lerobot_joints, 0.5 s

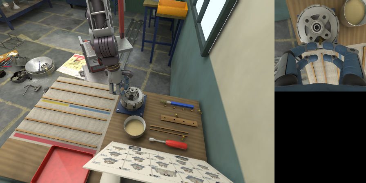R joints 9 26 116 19 32 19, 806 -36 96, 15 15 -98, 72 -69 0, 13, tips 19 -15 131, 18 15 131, -18 14 131, -18 -14 131. Torso joints 391. Camera 1223 -175 626, -56 31 -77, 43 90 5
{"j1.pos": 8.8, "j2.pos": 26.2, "j3.pos": 116.1, "j4.pos": 19.4, "j5.pos": 31.8, "j6.pos": 19.1, "grip.pos": 11, "thumb_x.pos": 18.6, "thumb_y.pos": -14.8, "thumb_z.pos": 131.0, "index_x.pos": 18.4, "index_y.pos": 14.5, "index_z.pos": 130.7, "middle_x.pos": -18.4, "middle_y.pos": 14.2, "middle_z.pos": 130.8, "ring_x.pos": -18.4, "ring_y.pos": -14.4, "ring_z.pos": 130.6, "t1.pos": 391.2}

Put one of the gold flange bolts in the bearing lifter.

{"j1.pos": 8.3, "j2.pos": 27.7, "j3.pos": 117.0, "j4.pos": 19.7, "j5.pos": 29.0, "j6.pos": 22.0, "grip.pos": 10, "thumb_x.pos": 18.7, "thumb_y.pos": -14.9, "thumb_z.pos": 130.2, "index_x.pos": 18.4, "index_y.pos": 14.7, "index_z.pos": 131.2, "middle_x.pos": -18.4, "middle_y.pos": 14.5, "middle_z.pos": 131.0, "ring_x.pos": -18.4, "ring_y.pos": -14.1, "ring_z.pos": 131.1, "t1.pos": 391.2}
